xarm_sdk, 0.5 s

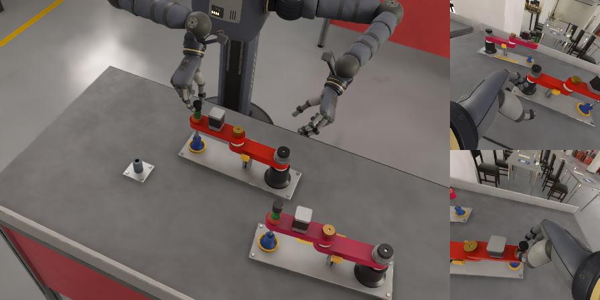R 609 91 202, 13 36 -92, 94 -34 0, 12, tips 15 28 124, 15 66 125, 7 45 63, -10 42 56, -22 41 51. L 501 385 142, 38 -66 -64, -87 -50 0, 56, tips 15 -11 124, 24 -82 126, 6 -82 125, -10 -40 66, -22 -40 59. Base. Camera 1445 437 1077, -62 -18 -77, -34 94 5
right.set_servo_cartesian([609.0, 91.2, 202.3, 179.9, -22.6, 70.4])
right.set_gripper_position(109)
right.move_thumb(15.2, 28.0, 123.8)
right.move_index(15.3, 65.9, 125.4)
right.move_middle(6.7, 44.6, 62.9)
right.move_ring(-10.3, 42.0, 56.3)
right.move_little(-21.8, 41.5, 50.8)
left.set_servo_cartesian([501.4, 384.6, 141.6, 179.8, -50.0, -59.9])
left.set_gripper_position(499)
left.move_thumb(15.3, -11.0, 124.3)
left.move_index(23.6, -82.1, 125.5)
left.move_middle(5.9, -82.4, 125.5)
left.move_ring(-10.1, -39.9, 66.1)
left.move_little(-21.8, -39.5, 59.1)
base.move(0.0, 0.0, 0.0)

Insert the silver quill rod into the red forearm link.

right.set_servo_cartesian([606.8, 86.8, 224.8, 180.0, -22.5, 70.4])
right.set_gripper_position(292)
right.move_thumb(15.2, 13.4, 123.8)
right.move_index(15.2, 79.1, 125.4)
right.move_middle(6.2, 44.1, 70.8)
right.move_ring(-10.1, 40.6, 62.4)
right.move_little(-20.9, 39.2, 56.0)
left.set_servo_cartesian([501.4, 384.6, 141.4, 179.8, -50.0, -59.8])
left.set_gripper_position(495)
left.move_thumb(15.5, -11.0, 124.4)
left.move_index(23.6, -81.6, 125.5)
left.move_middle(5.8, -82.3, 125.5)
left.move_ring(-10.2, -40.2, 65.5)
left.move_little(-21.8, -39.7, 59.1)
